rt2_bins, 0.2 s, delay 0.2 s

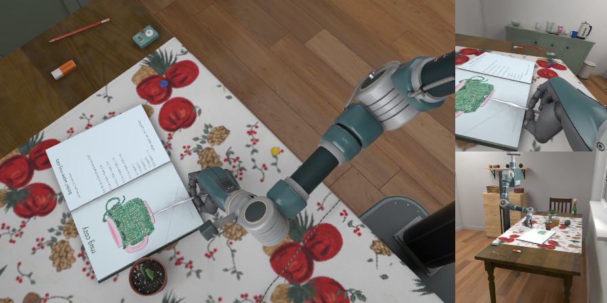R 456 -423 780, 42 -30 -86, -27 -94 20, 0, tips 18 36 106, 20 52 108, 7 44 67, -10 42 59, -21 40 54. Camera 521 -145 1669, -19 -33 -92, -81 58 -4

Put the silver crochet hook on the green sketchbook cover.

0 127 128 124 133 126 132 255 128 128 128 128 128 128 128 128 128 128 128 128 128 128 128
